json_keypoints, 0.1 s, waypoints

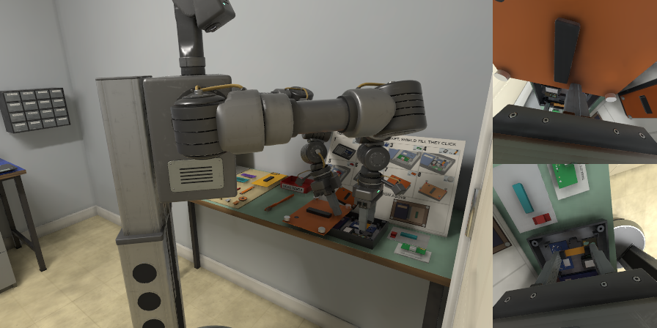R 529 -40 846, 0 0 -100, -73 -68 0, 55. L 475 48 844, 30 -32 -90, 73 68 0, 0. Base. Camera 83 -805 1299, 11 95 -30, 99 -13 -4
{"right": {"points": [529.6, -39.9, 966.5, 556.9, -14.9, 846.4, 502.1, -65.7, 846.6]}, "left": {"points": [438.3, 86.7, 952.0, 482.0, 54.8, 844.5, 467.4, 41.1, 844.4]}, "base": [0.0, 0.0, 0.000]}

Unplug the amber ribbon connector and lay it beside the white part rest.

{"right": {"points": [530.5, -40.7, 967.4, 554.3, -18.2, 847.4, 506.6, -62.6, 847.4]}, "left": {"points": [439.6, 86.9, 947.6, 482.1, 55.4, 839.3, 467.3, 41.6, 839.5]}}
